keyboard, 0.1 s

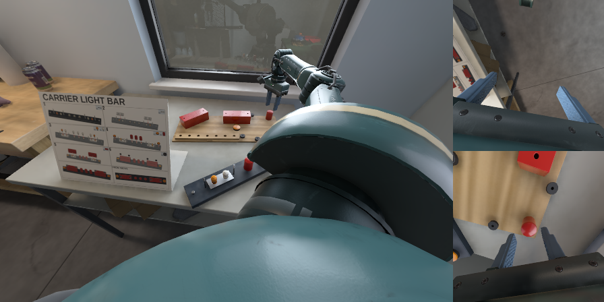R 227 387 695, 0 100 0, -48 0 87, 46. L -498 188 20, 0 100 0, -62 0 -78, 110. Base. Head -52 46. Camera 473, 0 72 70, 100 0 0

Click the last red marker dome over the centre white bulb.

R> f8
